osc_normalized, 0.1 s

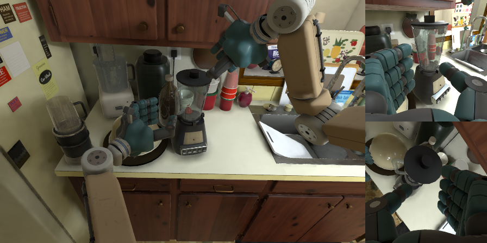R 596 -312 457, 69 -11 -72, 22 -91 35, 56, tips 0 -43 180, 43 39 183, 14 39 183, -14 39 183, -43 39 183. L 651 -121 294, 35 -94 -3, -94 -35 0, 55, tips 0 42 180, 43 -39 183, 14 -39 183, -14 -39 183, -43 -39 183. Camera 200 164 699, 59 -51 -62, -62 -79 5

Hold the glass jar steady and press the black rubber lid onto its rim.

[0.002, -0.003, -0.002, 0.000, 0.000, 0.000, 0.28, 0.000, 0.000, 0.000, 0.000, 0.000, 0.000, 0.000, 0.000, 0.000, 0.000, 0.000, 0.000, 0.000, 0.000, 0.000, 0.000, 0.000, 0.000, 0.000, 0.000, 0.000, 0.30, 0.000, 0.000, 0.000, 0.000, 0.000, 0.000, 0.000, 0.000, 0.000, 0.000, 0.000, 0.000, 0.000, 0.000, 0.000]
